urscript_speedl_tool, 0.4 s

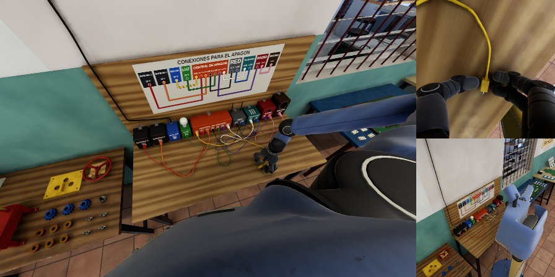R 358 868 397, -2 100 -3, 63 0 -78, 24, tips 0 -24 158, 15 22 160, -15 23 161. Base. Head -20 54. Camera 879, 0 81 58, 100 0 0

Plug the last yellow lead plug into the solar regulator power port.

speedl(in_tool([-0.001, -0.001, 0.024, 0.00, 0.00, 0.00]), a=5)
rq_move(214)
set_thumb([0.000, 0.000, 0.000])
set_index([0.000, 0.000, 0.000])
set_middle([0.000, 0.000, 0.000])
set_base([0.000, 0.000, 0.000])
set_head([0.00, 0.00])
